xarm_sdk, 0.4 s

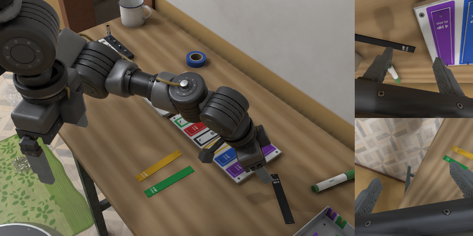R 457 8 274, 0 0 -100, 0 100 0, 110. L 780 232 49, 45 18 -87, -37 93 0, 66. Camera 734 -327 746, -18 67 -72, 97 26 0
right.set_servo_cartesian([457.1, 7.9, 274.4, -180.0, 0.0, 179.9])
right.set_gripper_position(850)
left.set_servo_cartesian([779.5, 232.0, 48.9, 179.8, 29.2, -158.7])
left.set_gripper_position(508)

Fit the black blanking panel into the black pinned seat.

right.set_servo_cartesian([457.0, 8.2, 274.4, -180.0, 0.0, 179.9])
left.set_servo_cartesian([798.0, 220.7, 49.4, 180.1, 34.3, -174.9])
